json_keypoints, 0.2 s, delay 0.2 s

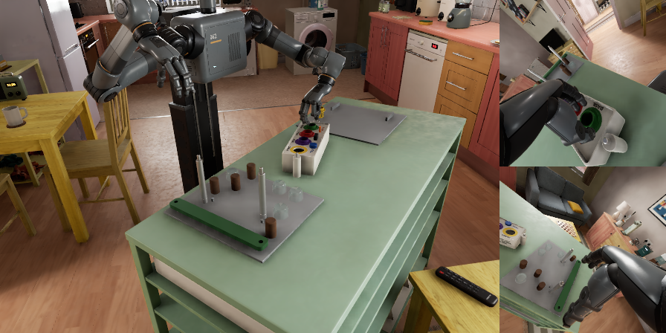R 374 -478 1227, 0 0 -100, 100 0 0, 96, tips 17 -13 122, 29 106 123, 6 107 125, -18 107 121. L 492 63 971, 2 -2 -100, 17 99 -1, 46, tips 17 -16 123, 26 -78 125, 6 -78 124, -13 -40 66. Base. Camera 1159 -1084 1512, -57 66 -49, 77 63 -5
{"right": {"points": [374.4, -478.0, 1346.8, 316.3, -477.9, 1226.8, 432.3, -477.9, 1226.8], "thumb": [16.8, -12.7, 121.9], "index": [29.1, 106.0, 123.5], "middle": [5.6, 107.0, 124.6], "ring": [-18.0, 106.8, 121.1]}, "left": {"points": [489.2, 65.4, 1090.7, 497.4, 95.8, 970.4, 486.1, 31.0, 971.2], "thumb": [17.0, -15.7, 123.4], "index": [26.4, -78.0, 124.8], "middle": [5.6, -78.0, 124.2], "ring": [-13.1, -40.1, 66.1]}, "base": [0.0, 0.0, 0.000]}

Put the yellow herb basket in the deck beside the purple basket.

{"right": {"points": [373.9, -477.5, 1347.1, 315.9, -477.5, 1227.2, 431.9, -477.5, 1227.1]}, "left": {"points": [460.9, 137.9, 1109.8, 468.6, 170.9, 989.4, 456.5, 101.4, 990.3], "thumb": [17.3, -13.2, 123.4], "index": [26.2, -80.3, 124.8], "middle": [5.6, -80.5, 124.2], "ring": [-13.2, -40.1, 66.4]}}
